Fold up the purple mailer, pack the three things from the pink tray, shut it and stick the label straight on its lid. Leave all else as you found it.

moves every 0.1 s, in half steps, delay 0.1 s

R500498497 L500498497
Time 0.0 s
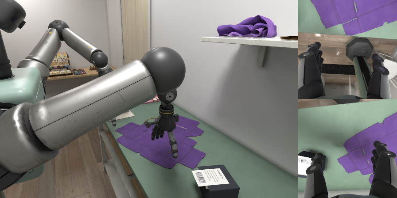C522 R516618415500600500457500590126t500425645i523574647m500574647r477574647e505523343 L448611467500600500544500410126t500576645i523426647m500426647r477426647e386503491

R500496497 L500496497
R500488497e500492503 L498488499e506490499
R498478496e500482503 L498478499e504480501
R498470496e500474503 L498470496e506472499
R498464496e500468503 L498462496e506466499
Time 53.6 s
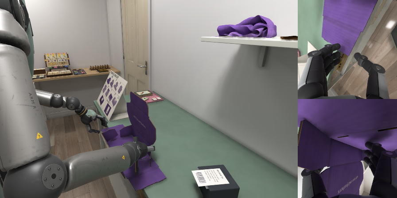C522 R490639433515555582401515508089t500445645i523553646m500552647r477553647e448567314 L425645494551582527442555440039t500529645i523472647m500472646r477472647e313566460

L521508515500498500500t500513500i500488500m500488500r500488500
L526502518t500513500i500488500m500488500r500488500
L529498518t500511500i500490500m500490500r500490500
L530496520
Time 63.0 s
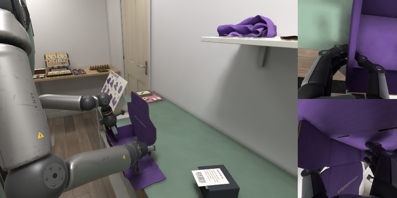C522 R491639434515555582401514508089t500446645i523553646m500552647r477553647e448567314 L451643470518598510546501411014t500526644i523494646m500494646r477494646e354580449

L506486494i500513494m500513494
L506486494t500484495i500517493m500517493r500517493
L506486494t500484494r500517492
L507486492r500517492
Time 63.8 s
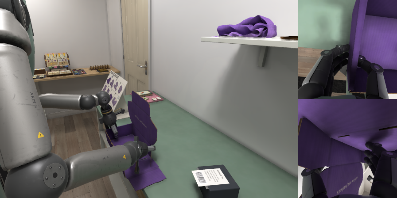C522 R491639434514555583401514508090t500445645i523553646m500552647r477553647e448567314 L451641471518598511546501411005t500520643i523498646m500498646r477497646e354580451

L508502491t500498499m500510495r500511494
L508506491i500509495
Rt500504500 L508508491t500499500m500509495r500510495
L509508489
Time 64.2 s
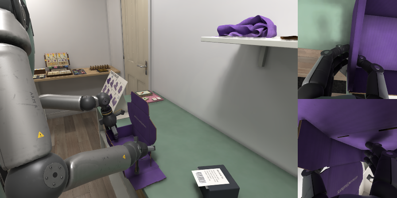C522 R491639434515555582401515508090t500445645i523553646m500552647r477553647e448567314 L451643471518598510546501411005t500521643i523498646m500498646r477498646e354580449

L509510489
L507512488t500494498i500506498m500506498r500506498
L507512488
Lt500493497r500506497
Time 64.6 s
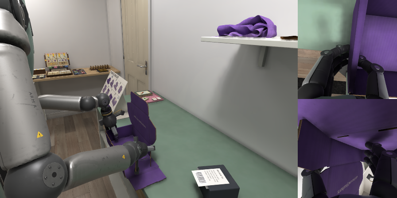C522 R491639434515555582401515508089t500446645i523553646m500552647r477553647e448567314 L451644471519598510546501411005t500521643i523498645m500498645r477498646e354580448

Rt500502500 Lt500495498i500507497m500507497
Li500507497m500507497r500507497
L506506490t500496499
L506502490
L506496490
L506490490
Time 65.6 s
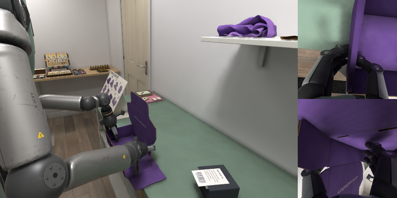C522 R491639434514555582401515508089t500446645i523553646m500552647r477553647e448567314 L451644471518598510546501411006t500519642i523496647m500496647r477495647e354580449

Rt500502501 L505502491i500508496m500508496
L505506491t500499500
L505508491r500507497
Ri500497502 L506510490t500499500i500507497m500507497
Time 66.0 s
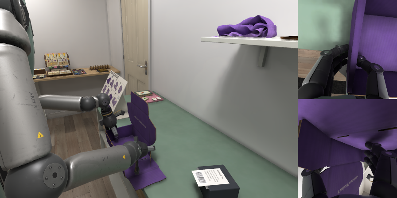C522 R491639433515555582401515508090t500445645i523553647m500552647r477553647e448567314 L451644471518598510546501411006t500520643i523497646m500496646r477496647e354580448

L506510490t500499499
hold
Lt500498499m500506497
Rt500503500 Lt500497499m500507497r500507497
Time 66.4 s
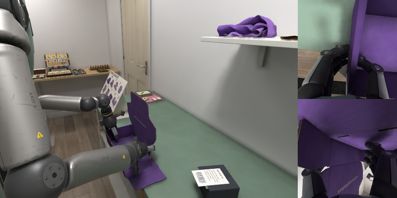C522 R491639433515555582401515508090t500445645i523553647m500552647r477553647e448567314 L451645471519598511547501411006t500520642i523497646m500497646r477496646e355580447

Lt500496499i500507497r500508497
Ri500498501 Li500508496m500508496r500508496
L506500490
L506492490t500496499m500508497
L506488490
L506484490
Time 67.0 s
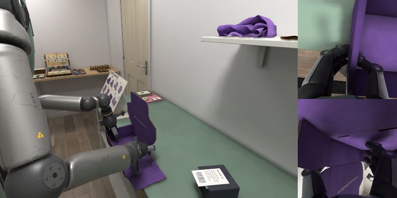C522 R491639434515555582401515508089t500446645i523553646m500552647r477553647e448567314 L451644471518598510546501411006t500520642i523497646m500496646r477496646e354580448

Rt500502500 Lm500509496
L507492492t500498499
L507500492
L507502492i500508496
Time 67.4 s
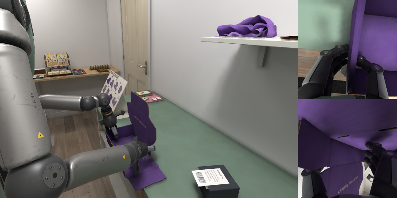C522 R491639434515555582401515508089t500446645i523553646m500552647r477553647e448567314 L451644471518598510546501411006t500519642i523496646m500496647r477496647e354580449

L505504491t500499500m500508496r500508497
L505508491t500498500
Ri500497503 L505508491m500508496
Rt500501500 L506508490t500497499
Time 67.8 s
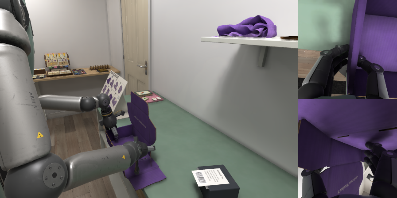C522 R491639434515555582401515508089t500446645i523553646m500552647r477553647e448567314 L451644471519598510546501411005t500520643i523497646m500497646r477497646e355580448

L506508490
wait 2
R503512495496496500500i500496501m500497500r500497500
R507500488490492508500t500501500i500493500m500493500r500493500 Lt500496499
R515486476490496508500t500501500i500491499m500490500r500490500 Li500506498
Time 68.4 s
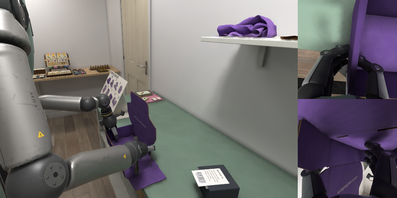C522 R491639433512556582401513505090t500445645i523551648m500552647r477552647e450566314 L452645470519598510546500411005t500521643i523498645m500498646r477497646e355580447

R518468466491504506500i500491499m500489500r500489500 Lt500494498
R522454448486514508500i500496500m500495500r500490500 Lt500493498i500504499m500505498
R523444439480522514500i500495500m500495500r500495500
R514446446478530522500t500503500i500499500m500499500r500500499 Lt500490497i500506498m500507498r500508497
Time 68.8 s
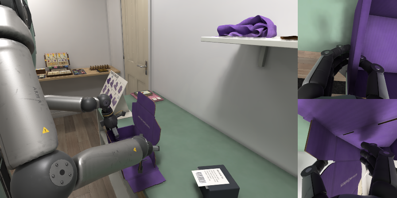C522 R494635427508563578400506506079t500445645i523542647m500542647r477542647e454561308 L453645470519598510546500411005t500521643i523500645m500499645r477498646e355580447

R499454460478538529500t500515500i500494499m500494499r500495499
R477466484483544536500t500506500i500499500m500499500r500498500
R461474507489548542500t500506500i500498500m500498500e490520520 Lt500491497i500505498
R456484530493546543500t500505500 Lt500492498i500505499r500507498
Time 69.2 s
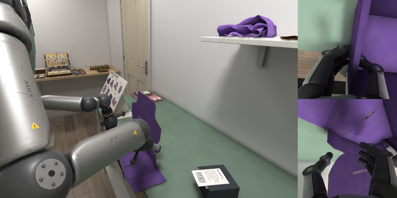C522 R496625416512576564405490530068t500452645i523538646m500538646r477537646e456557302 L453645470519598510546500411004t500522643i523500645m500499646r477499646e355580447

R460492551498538538500 Lt500493498m500506498r500506498
R466498575503530537500t500505500i500499500 Li500504499m500505498
R470504596509522536500t500505500 Lt500494499r500505498
R471508609513518533500t500509500i500495500m500495500r500495500 Li500503498m500504498r500504498
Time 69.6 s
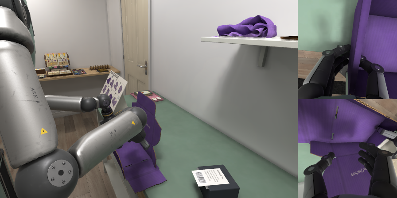C522 R487622424507581558427465558063t500457645i523538646m500537647r477537646e454565314 L453645470519598510546500411005t500522643i523500646m500500646r477499646e355580447

R471510613514516532500t500501500i500499500m500499500r500501500 Lt500495499i500503499m500503499
R470512608512512526500t500501500m500501500r500501500 Lt500496499i500502499
R470514596510508518500t500499500i500502500
R468518579505506510500
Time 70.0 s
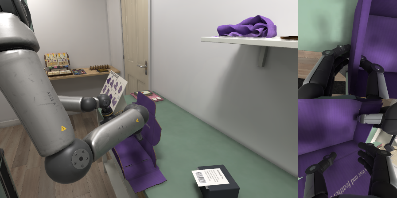C522 R480624451494575566448441562056t500462645i523536647m500536647r477536647e453572335 L453645470519598510546500411005t500522643i523500646m500500646r477499646e355580447

R468522565 Lr500503499
R474522550
R481518535
R490510517
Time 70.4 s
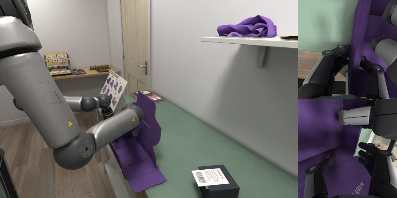C522 R474629466492573568453437562058t500462645i523537647m500537647r477537646e451574347 L452645470519598510546500411005t500523643i523500646m500500646r477499646e355580447

hold
R498498499
hold
R499500497
R504506493500502500500
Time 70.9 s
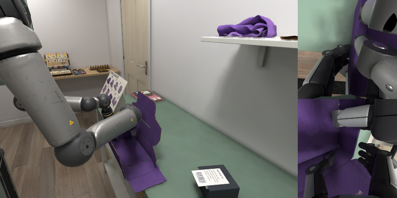C522 R472630469492573568453438562058t500462645i523537647m500537647r477537646e450575349 L453645470519598510546500411005t500523643i523500646m500500646r477499646e355580447

R509514489500504500500
R511520486
R512522484
R513526482i500496500
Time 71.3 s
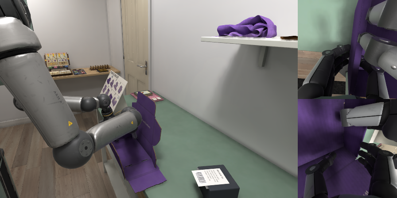C522 R474633467493573568454437563058t500462645i523542647m500537647r477537646e450575347 L453645470519598510546500411005t500523643i523500646m500500646r477499646e355580447

R511530481i500491500e496502495
R511534481i500485500
R510534483i500478500
R508528486i500471500
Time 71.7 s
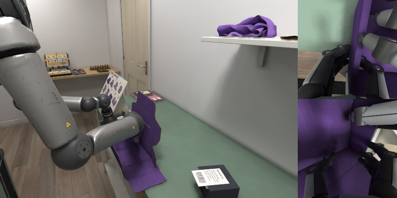C522 R477637464492571570455435561058t500462645i523559645m500537647r477537646e450575346 L452645470519598510546500411005t500523643i523500646m500500646r477499646e355580447

Ri500463500
Ri500457499
Ri500453498
Ri500449496
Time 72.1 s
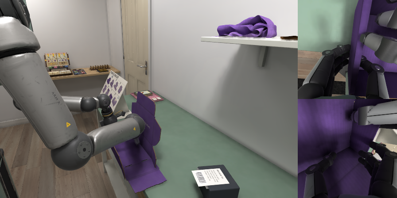C522 R477638463491571570455434561057t500462645i523562645m500537647r477537646e450575346 L452645470519598510546500411005t500523643i523500646m500500646r477499646e355580447

Ri500446494
Ri500446493
Ri500443490
Ri500440488
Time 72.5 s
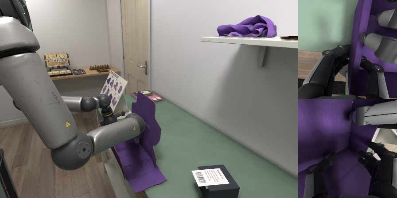C522 R477637464491570571456434560058t500462645i523558645m500537647r477537646e450575346 L452645470519598510546500411005t500523643i523500646m500500646r477499646e355580447

hold
L500500500500500500500
Ri500442488
Lt500493498m500503499r500504499
Ri500442488
Li500502500
Lt500492498
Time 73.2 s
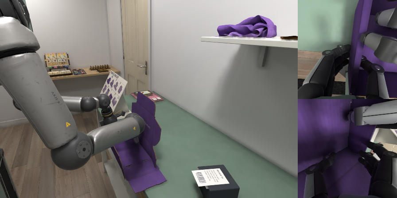C522 R476636464491570571456433560058t500462645i523556646m500537647r477537646e450575346 L452645470519598510546500411006t500523644i523500646m500500646r477499647e355580447

hold
hold
R506514487t500495500i500447490m500505500r500505500 Lt500495498m500502499r500503499
R506498487t500492500i500450491m500508500r500509500 Lt500498500i500501500m500501500r500501500
R506486487t500489500i500455492m500511500r500511500 Lt500501500i500499500m500499500r500499500
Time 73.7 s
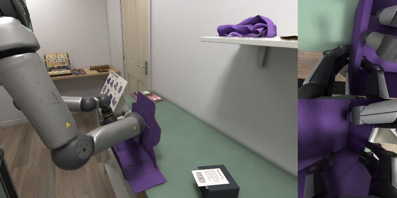C522 R477636464491570571456433560059t500461645i523552646m500538647r477538647e450575346 L453645469519598510546500411006t500523644i523501647m500500646r477499647e355580447

R504470486t500488500i500487499m500511500r500511500 L499500502
R506448475t500490500i500524507m500509500r500509500 Lt500501500i500498500m500498500r500499500
R509448454497504498500i500537506 Lt500501500i500498500r500498500
R507454430492514502500i500530502 Lt500504500i500496500m500496500r500496500
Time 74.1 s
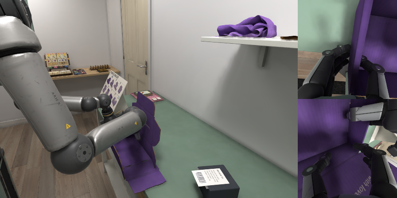C522 R479628459494573568455437563086t500448645i523529646m500551647r477551647e451574342 L453645470519598509546500411008t500525644i523499647m500499646r477498647e355580447

R501462409485526505500i500518499 L499500497t500509501i500490500m500491500r500491500
R490470400479540508500 L505496489499502502500t500515501i500486500m500486500r500487500
R481478400474552512500 L509492482499504502500t500519500i500481500m500482500r500483499
R478484398474558512500 L509488485t500516500i500479500m500480500r500481499
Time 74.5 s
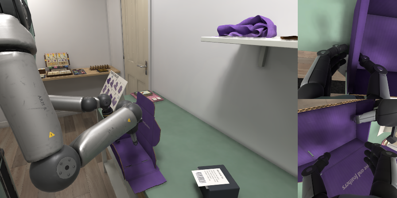C522 R479620439505581558475445580089t500446645i523552646m500553647r477553647e447573328 L454644468518598509545500411029t500534645i523488647m500488646r477488647e355580447

R478490398475560511500e449504469 L506484490t500512500i500482500m500482500r500480500
R478498398479564508500 L508488495503500499500t500510500i500483500m500483500r500482500
R480506399484566507500 L512494500505500499500t500510500i500485500m500485500r500485500
R478512400489566507500 L515496502505500499500t500511500i500487500m500486500r500487500
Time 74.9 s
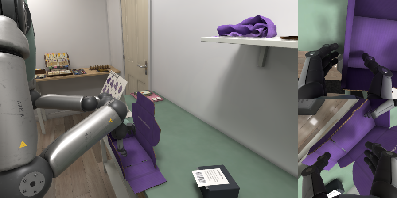C522 R475619415521590537519459589089t500446645i523553646m500553647r477553647e436573319 L456642466519598510544501410065t500549645i523466647m500466646r477466647e357580450

R474514407493564508500 L515498502504502498500t500512500i500488500m500487500r500488500
R465520418498564508500 L515498502504502498500t500510500i500490500m500490500r500490500
R456524429504562509500 L515496502504500498500t500505500r500494500
R454528437506560509500 L513498501504500498500t500501500
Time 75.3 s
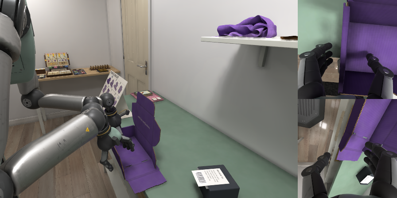C522 R468623396529593521562465570089t500445645i523553646m500553647r477553647e430565301 L459641467520597514544504410092t500561645i523452647m500452647r477452647e360580453

R456528445509556508500 L512498503504500498500t500499500
R467522454508542507500 L511498505505500499500t500498500
R481510477502520504500 L512498503505500499500t500497500
L511498502504500498500t500497500
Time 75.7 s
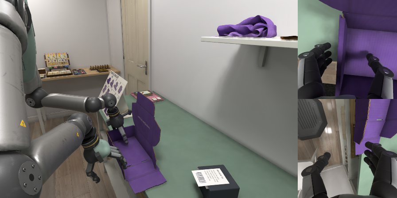C522 R462628386531594516583465543089t500445645i523553646m500553647r477553647e451548290 L462641467521596517544506410093t500561645i523450647m500450647r477450647e362580455

R492498502500500500500 L511498502504500498500t500497500
R495500501 L509502501504500498500t500497500
L506506501t500497500
L504510500t500497500
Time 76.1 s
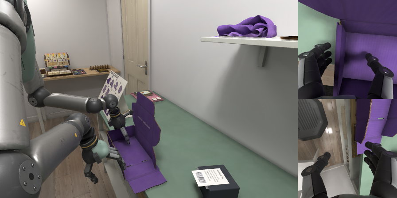C522 R461628385531594515584466541089t500445645i523553646m500553647r477553647e451548290 L465642468522595520544508411089t500557645i523450647m500450647r477450647e365580457

R497498501 L500512500t500497500
L497514501502500501500t500496500
L497516501504500500500
L499520502t500497500
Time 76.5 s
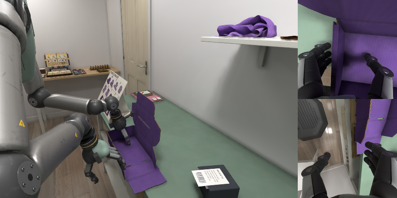C522 R461628385531594515584466542089t500445645i523553646m500553647r477553647e451548290 L466644468522595520544509411087t500555645i523450647m500450647r477450647e366580456

L498524503505500503500t500497501
L497526505t500497501
L497526505508498507500t500497501
hold
